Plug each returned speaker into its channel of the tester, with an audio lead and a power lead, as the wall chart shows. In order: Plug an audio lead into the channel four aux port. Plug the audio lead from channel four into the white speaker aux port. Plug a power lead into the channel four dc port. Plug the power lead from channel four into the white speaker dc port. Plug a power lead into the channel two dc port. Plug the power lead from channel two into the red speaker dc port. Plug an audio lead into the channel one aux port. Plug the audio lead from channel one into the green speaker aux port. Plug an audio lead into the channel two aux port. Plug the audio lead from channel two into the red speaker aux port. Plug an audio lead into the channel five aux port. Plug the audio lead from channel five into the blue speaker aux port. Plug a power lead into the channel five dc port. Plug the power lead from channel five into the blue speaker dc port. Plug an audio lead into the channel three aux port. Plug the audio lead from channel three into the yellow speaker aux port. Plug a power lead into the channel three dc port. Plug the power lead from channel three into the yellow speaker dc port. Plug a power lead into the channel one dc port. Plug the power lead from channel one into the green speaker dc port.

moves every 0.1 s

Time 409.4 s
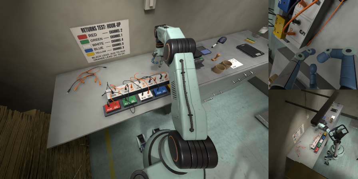C558 R558636396514591462470541586010t500499647i516509609m483509609e549561335

Rt500436505i541523538m460523538
Rt500438498i549528526m452528526
Rt500454491i536521509
Ri520512498m480512499
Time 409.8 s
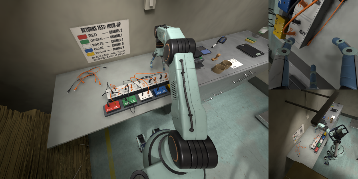C558 R558636396514591462470541586129t500428651i563536648m437536648e549561335

Ri508505498
Rm496502499
R500498500
R500488499t500499500
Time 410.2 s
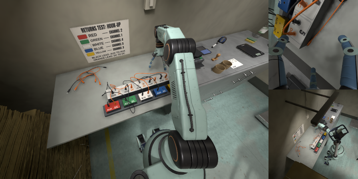C558 R558636396514591462470541586142t500418647i571541646m429541647e549561335

R500477498
R500467497
R500461497
R500458497
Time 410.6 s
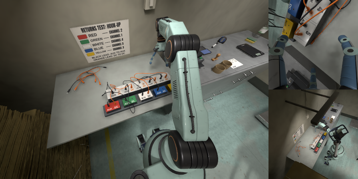C558 R558625395514591462470540586142t500418647i571541646m429541646e549556332

R501460497
R501464497
R500472498
R500484499
